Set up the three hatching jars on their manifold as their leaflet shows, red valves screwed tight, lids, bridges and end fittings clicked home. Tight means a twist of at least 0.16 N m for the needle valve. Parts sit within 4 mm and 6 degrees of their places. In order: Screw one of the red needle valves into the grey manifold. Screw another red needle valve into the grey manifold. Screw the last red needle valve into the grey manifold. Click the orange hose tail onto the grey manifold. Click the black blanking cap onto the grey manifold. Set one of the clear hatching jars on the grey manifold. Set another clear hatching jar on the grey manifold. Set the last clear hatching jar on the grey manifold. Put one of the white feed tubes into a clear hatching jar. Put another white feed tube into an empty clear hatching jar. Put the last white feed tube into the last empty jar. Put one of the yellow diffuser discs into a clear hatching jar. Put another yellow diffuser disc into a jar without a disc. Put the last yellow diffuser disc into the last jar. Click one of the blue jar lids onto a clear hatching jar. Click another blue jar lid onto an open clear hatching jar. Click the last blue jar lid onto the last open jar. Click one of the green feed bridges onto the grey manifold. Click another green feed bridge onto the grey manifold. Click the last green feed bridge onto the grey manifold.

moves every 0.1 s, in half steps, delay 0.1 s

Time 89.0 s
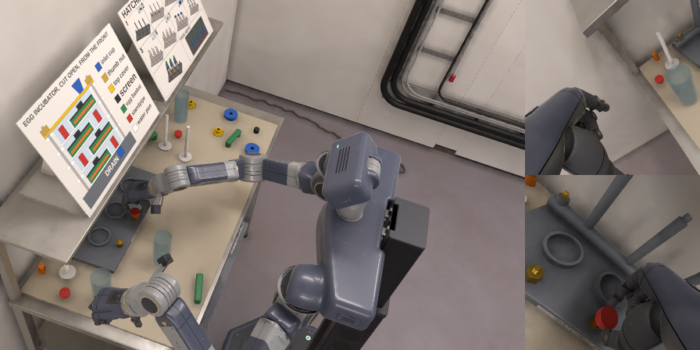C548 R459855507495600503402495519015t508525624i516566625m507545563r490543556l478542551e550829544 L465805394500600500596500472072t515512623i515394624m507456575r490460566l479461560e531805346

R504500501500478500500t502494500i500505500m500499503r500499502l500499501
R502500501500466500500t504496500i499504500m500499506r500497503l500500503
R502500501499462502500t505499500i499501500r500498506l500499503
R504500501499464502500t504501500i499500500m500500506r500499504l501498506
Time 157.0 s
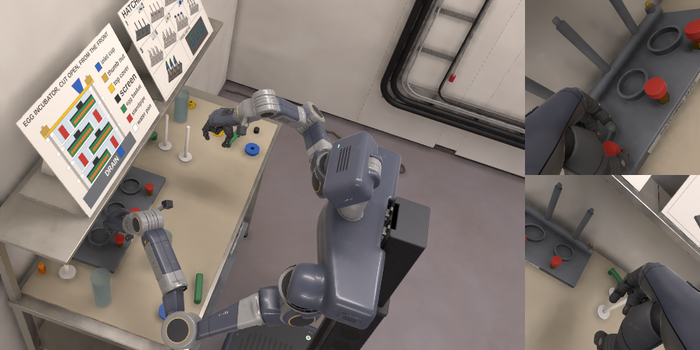C548 R516806548495600501406495534025t515519625i515575625m506543574r490540566l479539559e591802580 L452854485495600503575506434019t516478624i515432625m506457574r490460566l478461559e506824396

L467498463
L462500457t492495499e500492483
L494502457t490490499e507502469
L537504468t494490499
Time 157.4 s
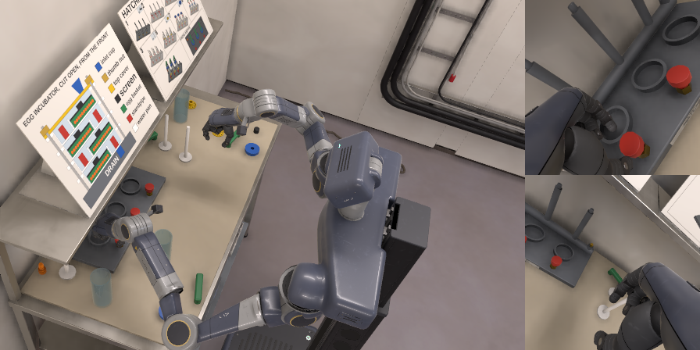C548 R516806548495600501406495534025t515519625i515575625m506543574r490540566l479539559e591802580 L446854479495600503575506434021t515479624i516431625m506457574r490460566l478461559e506822394

L549502494t500498500
L538498520t502501500
L539498535i500502500
L541500540i501506500
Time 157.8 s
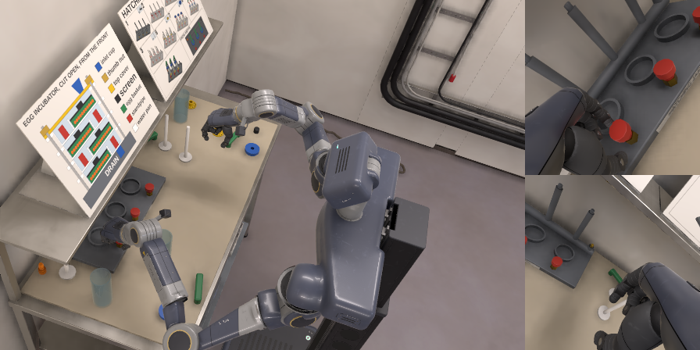C548 R515806547495600501406495534025t515519625i515575625m506543574r490540566l479539559e591802580 L453855478494600504575507435021t514475624i514423626m506457574r490460566l478461559e508825390

L504498536i502510499
L463494527
L456496504i500501500
L468498476e496490492
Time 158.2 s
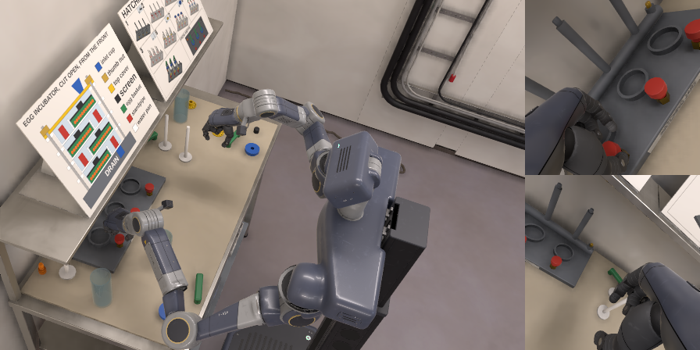C548 R516806548495600501406495534025t515519625i515575625m506543574r490540566l479539559e591802580 L452854486495600503575506434019t516478624i516432625m506457574r490460566l478461559e506824396

L465498462e500492481
L462500457t493495500i500499500e502496482
L494502457t491490499e508506471
L537504468t495490499
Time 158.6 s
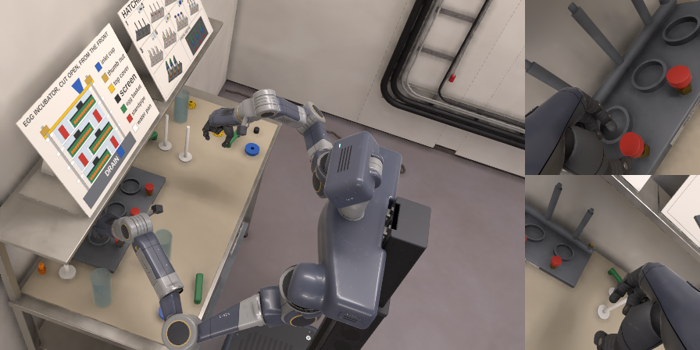C548 R516806548495600501406495534025t515519625i515575625m506543574r490540566l479539559e591802580 L446854479495600504575506434021t515479625i515430625m506457574r490460566l478461559e506822394

L549502494t500498500
L538498520t501501500
L539498535i500502500
L539500539t501502500i501507499
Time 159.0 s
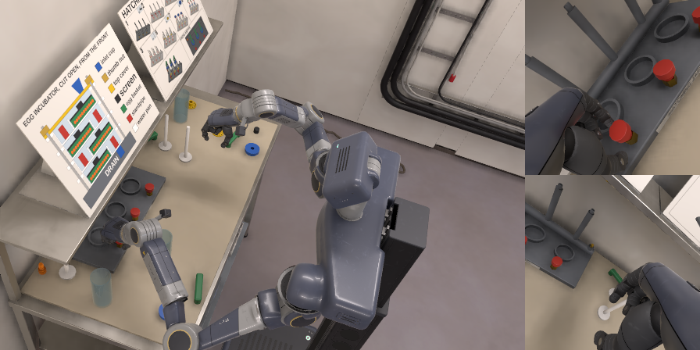C548 R515806547495600501406495534025t515519625i515575625m506543574r490540566l479539559e591802580 L453854478494600504575507435021t514475624i514423626m506457574r490460566l478461559e508825390

L504500536i501510499
L464496530
L464496517i500501500
Li500499500
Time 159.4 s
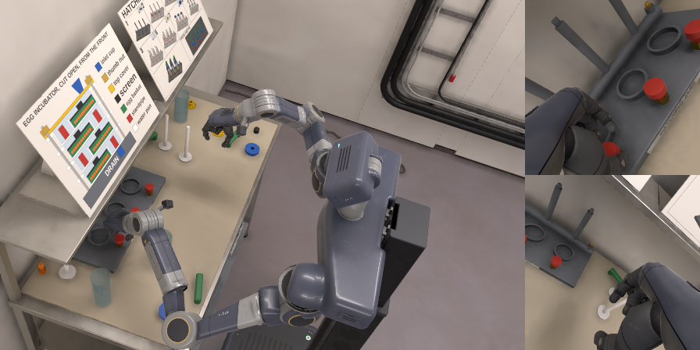C548 R516806548495600501406495534025t515519625i515575625m506543574r490540566l479539559e591802580 L452854486495600503575506434018t515477625i515432625m506457574r490460566l478461559e507824396

hold
Lt499496499
L498498495
L492498482t498495499
